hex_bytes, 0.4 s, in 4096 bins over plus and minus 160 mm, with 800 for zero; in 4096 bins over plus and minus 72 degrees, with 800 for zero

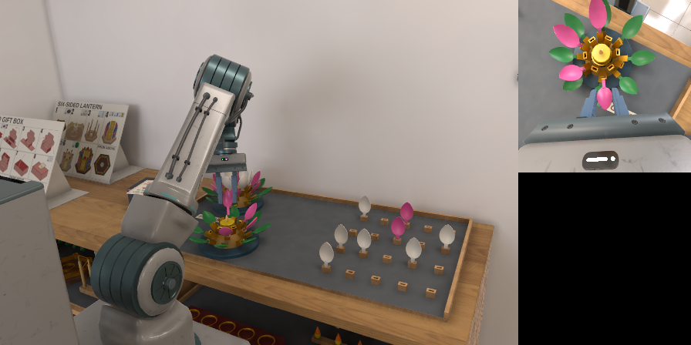R -110 470 1128, 0 94 -34, -100 0 -2, 26. Base. Camera 568, -2 33 94, 100 5 0

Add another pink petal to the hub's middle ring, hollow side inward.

81C7FB8817E47FB80ECA3800800800
